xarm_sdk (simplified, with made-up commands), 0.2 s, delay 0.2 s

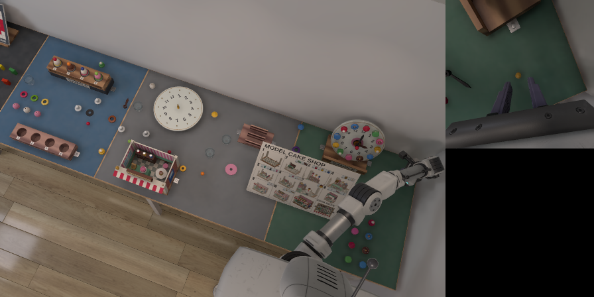R 819 -376 62, 6 16 -99, 96 -27 1, 32. Base. Camera 99 235 1643, 34 9 -94, 33 -94 3
arm.set_servo_cartesian([819.3, -376.4, 62.1, 179.4, -9.8, 74.2])
arm.set_gripper_position(245)
base.move(0.0, 0.0, 0.0)

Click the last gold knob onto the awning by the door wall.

arm.set_servo_cartesian([818.6, -367.1, 27.3, 180.0, -10.2, 74.1])
